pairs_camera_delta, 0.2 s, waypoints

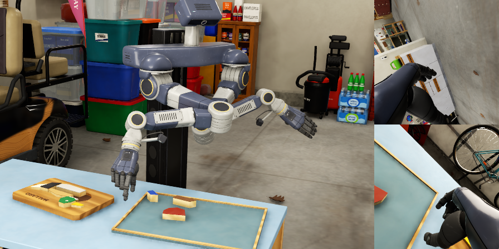R -190 223 1596, -4 97 26, -20 25 -95, 37, tips 15 11 125, 15 83 126, 7 43 74, -10 41 66, -21 40 59. L 498 19 2136, 52 33 78, -62 -48 62, 96, tips 15 12 123, 21 -106 124, 4 -106 125, -13 -107 122, -28 -104 102. Base. Camera 706, 3 -97 -25

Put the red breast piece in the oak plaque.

R: position x=+107 y=+14 z=-15 rotation rx=-0.1 ry=-4.8 rz=-1.4 grip=+1 thumb thumb_x=+0 thumb_y=+0 thumb_z=+0 index index_x=+0 index_y=+0 index_z=+0 middle middle_x=+0 middle_y=+0 middle_z=-1 ring ring_x=+0 ring_y=+0 ring_z=+0 little little_x=+1 little_y=-1 little_z=+1 | L: position x=+0 y=+0 z=+0 rotation rx=-0.1 ry=-0.1 rz=-0.1 | base forward=+0 left=+0 turn_left=+0.1
